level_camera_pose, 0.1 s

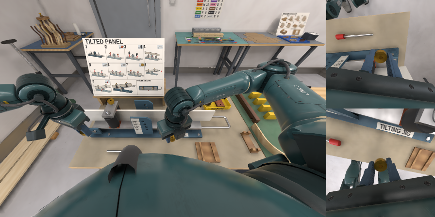R 37 409 202, -1 100 1, 90 1 44, 29. L -307 376 212, 0 100 1, -95 -1 32, 29. Base. Head -15 49. Camera 544, 0 75 66, 100 0 0
R509602300499600501590501544029 L423594303500600501405499532029 B500500500 E500500

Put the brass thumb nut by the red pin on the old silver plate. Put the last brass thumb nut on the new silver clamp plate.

R510594304499600501584500554025 L427590307499600501401499485025
